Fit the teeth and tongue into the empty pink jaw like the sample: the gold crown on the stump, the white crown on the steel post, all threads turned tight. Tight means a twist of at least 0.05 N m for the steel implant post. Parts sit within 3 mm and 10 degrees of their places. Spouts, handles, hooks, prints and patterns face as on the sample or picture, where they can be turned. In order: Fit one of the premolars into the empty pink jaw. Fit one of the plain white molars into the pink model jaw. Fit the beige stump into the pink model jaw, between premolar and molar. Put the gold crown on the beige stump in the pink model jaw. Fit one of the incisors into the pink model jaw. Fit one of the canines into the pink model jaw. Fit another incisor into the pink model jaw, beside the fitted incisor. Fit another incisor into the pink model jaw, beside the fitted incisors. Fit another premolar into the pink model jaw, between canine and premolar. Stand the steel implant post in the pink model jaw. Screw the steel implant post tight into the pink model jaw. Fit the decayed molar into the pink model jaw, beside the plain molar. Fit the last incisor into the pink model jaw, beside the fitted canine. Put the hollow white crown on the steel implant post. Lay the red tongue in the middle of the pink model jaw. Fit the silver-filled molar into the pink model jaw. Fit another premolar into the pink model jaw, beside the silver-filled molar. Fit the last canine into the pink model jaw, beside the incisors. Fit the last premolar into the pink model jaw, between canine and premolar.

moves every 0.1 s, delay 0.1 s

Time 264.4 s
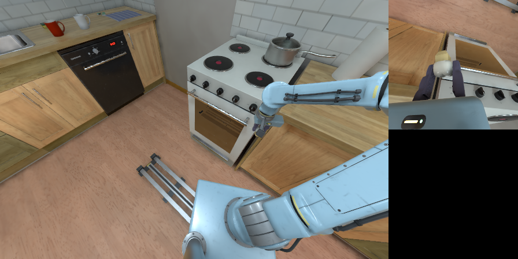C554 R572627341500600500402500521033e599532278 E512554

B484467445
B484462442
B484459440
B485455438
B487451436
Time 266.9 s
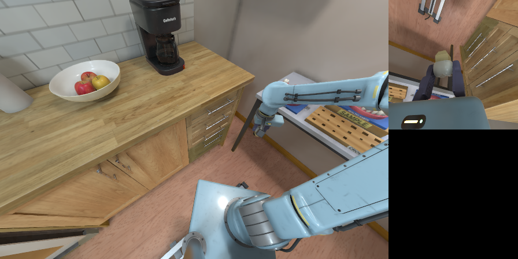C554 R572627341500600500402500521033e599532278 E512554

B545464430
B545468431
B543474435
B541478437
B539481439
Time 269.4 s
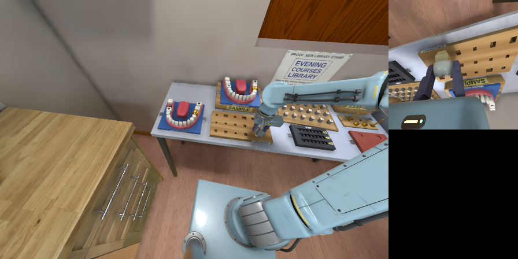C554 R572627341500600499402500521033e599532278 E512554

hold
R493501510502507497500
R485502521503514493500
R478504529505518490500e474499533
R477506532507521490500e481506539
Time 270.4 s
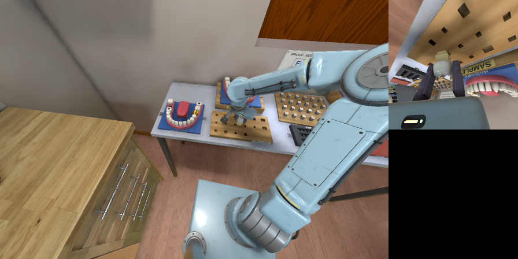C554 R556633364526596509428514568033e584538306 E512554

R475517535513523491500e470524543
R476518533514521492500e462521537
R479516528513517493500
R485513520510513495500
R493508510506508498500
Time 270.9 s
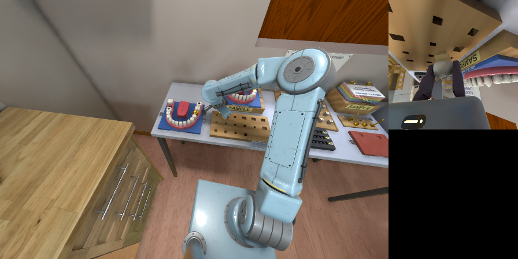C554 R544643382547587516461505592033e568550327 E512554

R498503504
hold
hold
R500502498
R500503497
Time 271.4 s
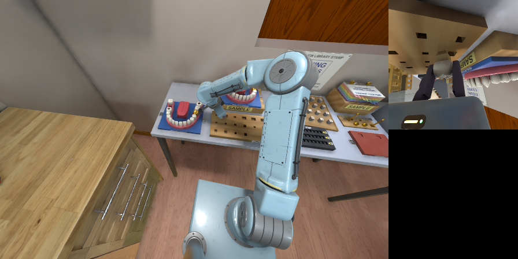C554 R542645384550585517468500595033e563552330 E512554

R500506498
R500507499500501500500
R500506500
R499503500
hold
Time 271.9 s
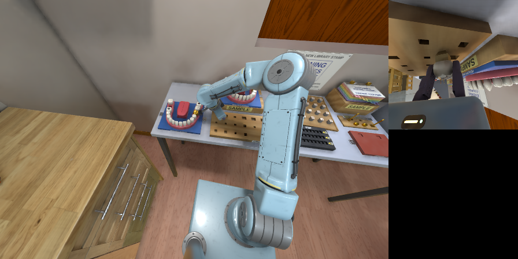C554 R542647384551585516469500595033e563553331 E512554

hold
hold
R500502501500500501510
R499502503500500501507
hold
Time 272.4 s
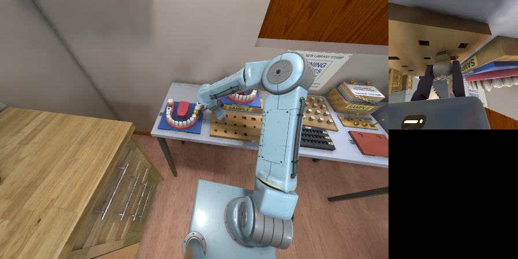C554 R541648384550585516469501595041e563553331 E512554

R500498501
R500491500
R500483499499498500500
R499480499495492501500
R498483499490486503500e516496494
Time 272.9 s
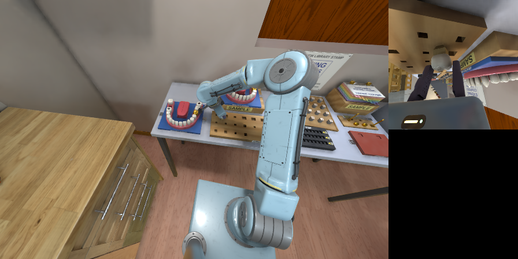C554 R541643384550585516466502594040e563552330 E512554

R497490499486479504500e522503498
R496497497484474505500e525508501
R496500497485473506500e526510502
R496500497485472506500e526512503
R497501496486471506500
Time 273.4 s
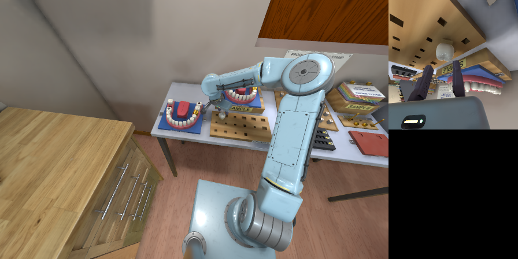C554 R539639383535593511429518568040e574553329 E512554

R497501496488471507500
R497501495489471508500
R498501495489470508500
R499502496491469508500e529524504
R499502496493470508500e529526504
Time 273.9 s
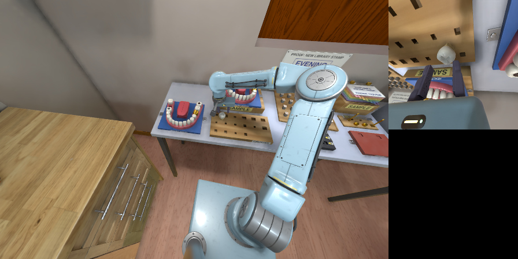C554 R538639381517599504403516516040e588561330 E512554

R499502495494471508500e526526504
R499501496495474508500
R500502497496479506500
R500502498498485505500
R500501499499492503500
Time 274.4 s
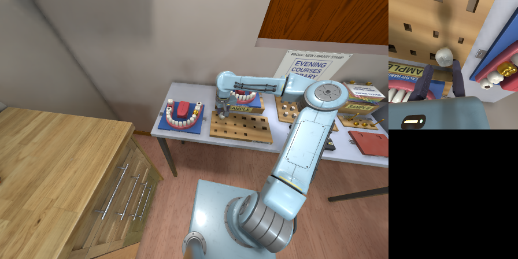C554 R537640379502600499405501469040e601574332 E511554

hold
hold
hold
hold
Re494488497
Re488476493
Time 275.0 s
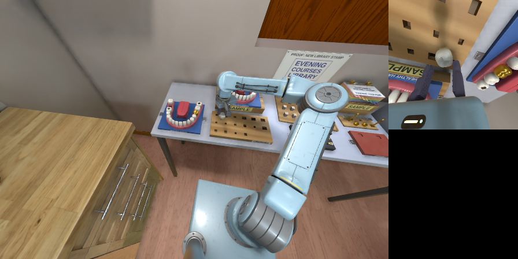C554 R538640379500600499406499465040e603576332 E512554

Re484471491
R500500499e482472491
Re481473491
Re480474491
Re479476491
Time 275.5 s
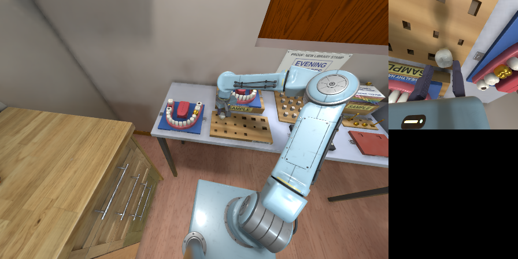C554 R538641378500600499406499465040e595562327 E512554

Re478478492
Re477480492
Re478482493
Re478484493
Re477484493
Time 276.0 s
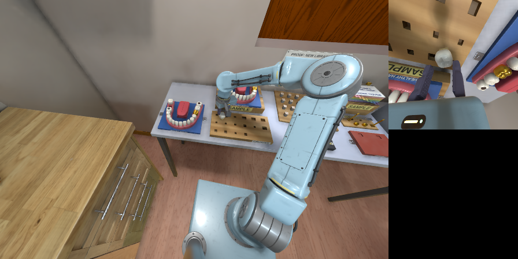C554 R538641378500600499406499465040e583551323 E512554

R500499500e477486494
Re484491496
hold
hold
hold
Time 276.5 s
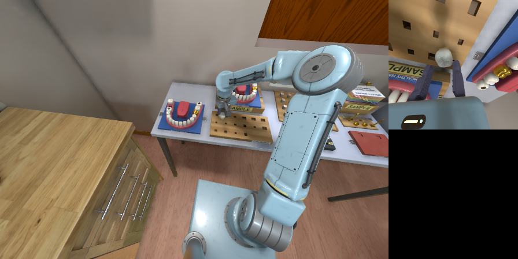C554 R538640378500600499406499465040e575545320 E512554

R500504499
R500508498e504505504
R500513499e509509507
R501515500e511513510
R502512500e510511508
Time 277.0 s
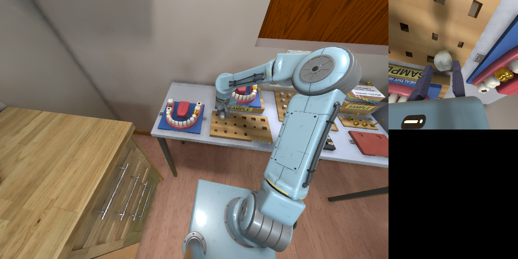C554 R538644378500600499406499465040e576547322 E512554

R502506500e508507505
Re504504502
hold
hold
R500500501500500499486
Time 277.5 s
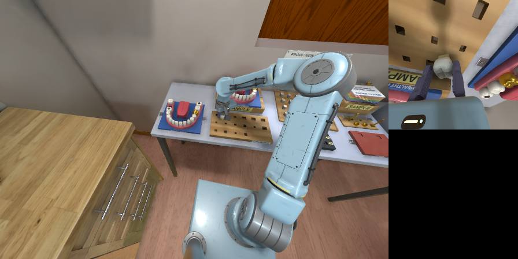C554 R538647378500600499406499465040e580550324 E512554

hold
R500500500500500500500
hold
hold
hold
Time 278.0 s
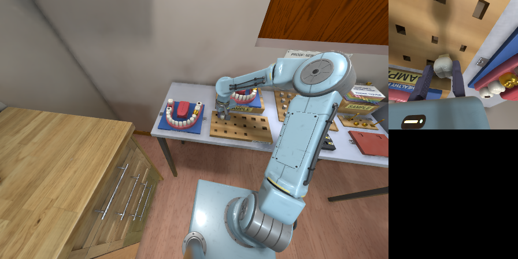C554 R538647378500600499406500465040e580550324 E512554

hold
hold
hold
R500500500500500500493
R500500500500500500504
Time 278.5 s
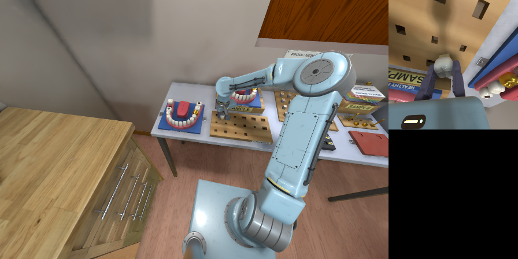C554 R538647378500600499406500465031e580550324 E512554

hold
hold
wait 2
R493493502500501500500e501501501
R484485504500502500500e500503503
R471479509500504500500e494506508
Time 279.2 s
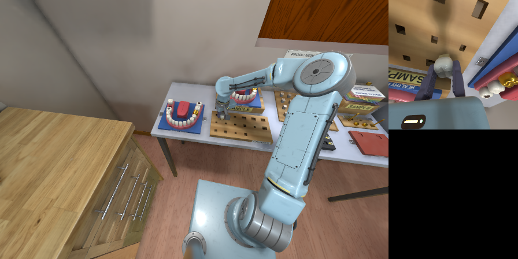C554 R537646378500600499406500465031e580551324 E512554

R459478512500505500500e481506512
R452479514500506500500e474507515
R450480514500507500500e473510517
R450483515500507501500e472516520
R449487515501507501500e471520521
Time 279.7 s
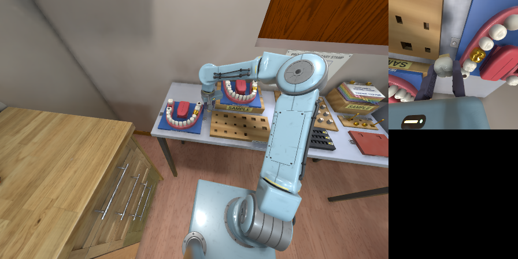C554 R516635385501600499403500475031e570554331 E512554

R448492515501507500500e466524522
R448498515500507500500e462527522
R446502516500507500500e458532522
R447504516501507500500e456533518
R447505516501507501500e452535514
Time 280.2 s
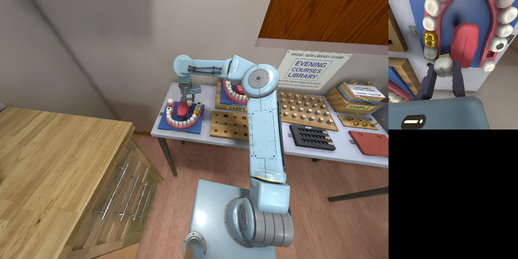C554 R488631393501600499401500488031e551568343 E512554

R448506515500507501500e448537510
R454510514500507501500e450538506
R462515512501506500500e455536502
R475518508e469528501
R486516504501502500500
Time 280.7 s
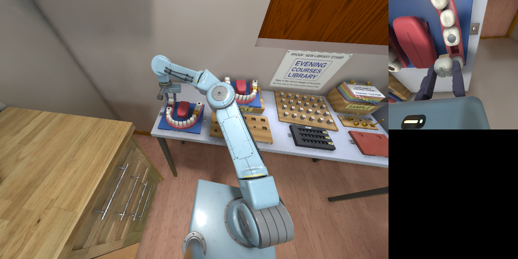C554 R463636401500600499400500500031e524588347 E512554

R496509502
hold
hold
hold
R502501500
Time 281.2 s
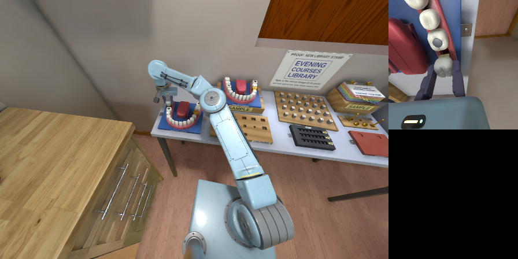C554 R459641402500600500400500502031e520592348 E512554

R503503500
R502506501
R500508500
R500510500500500499500
R501511500
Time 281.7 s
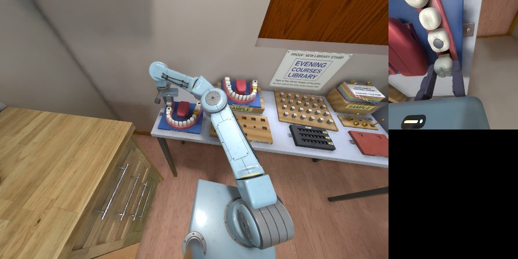C554 R460643402500600500400500502031e522593348 E512554

R500512500
R500511500
R500513501
R500514501
R500510501
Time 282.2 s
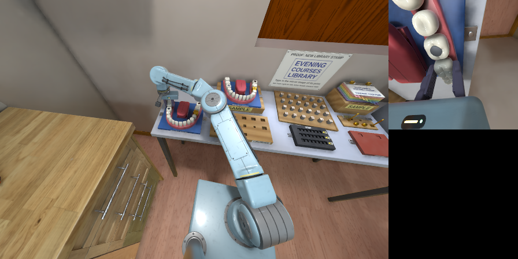C554 R460648402501600500400501502031e522595349 E512554

hold
hold
R500503501
R500501500500500500510
R499501500500500500507
R498500500
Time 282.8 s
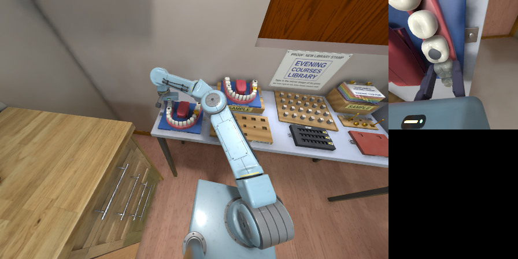C554 R460650401501600500400501502035e522596349 E512554

R498499500
R498498500
R499491500
R501482499
R504472494
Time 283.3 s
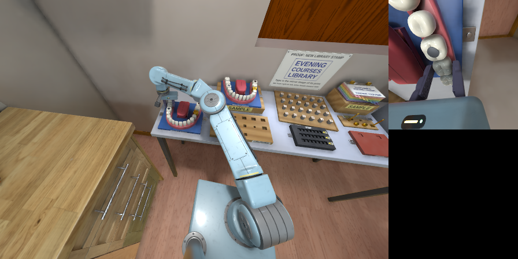C554 R459647401501600499400501502038e521595349 E512554

R507466489500500500534
R511465484
R514469480
R512477481
R509484486
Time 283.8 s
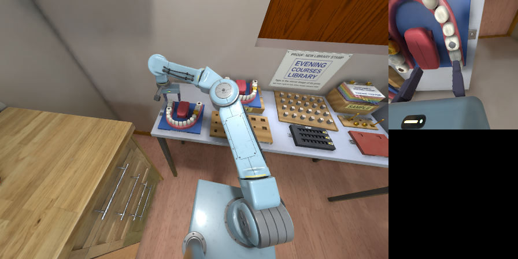C554 R464630394501600500400501502070e529582347 E512554

R504492492
hold
R500501500
hold
hold
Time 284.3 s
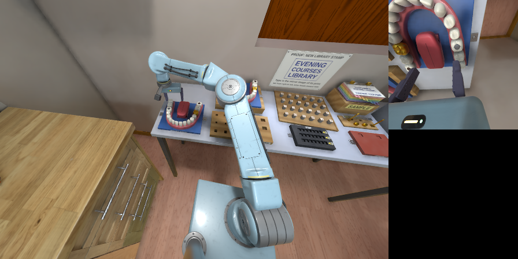C554 R466627391501600500400501502072e533577345 E512554

hold
hold
hold
hold
hold
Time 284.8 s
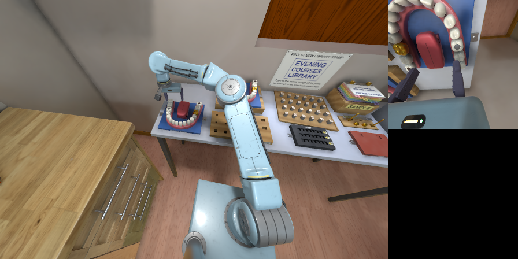C554 R466627391501600500400501502072e533577346 E512554

hold
hold
hold
hold
hold
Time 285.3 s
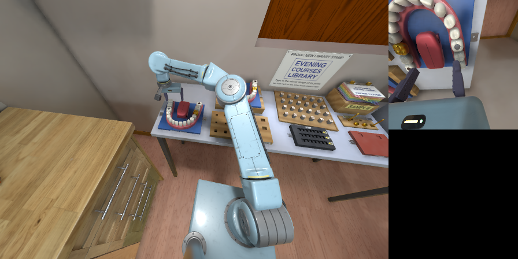C554 R466627391501600500400501502072e533577346 E512554

done
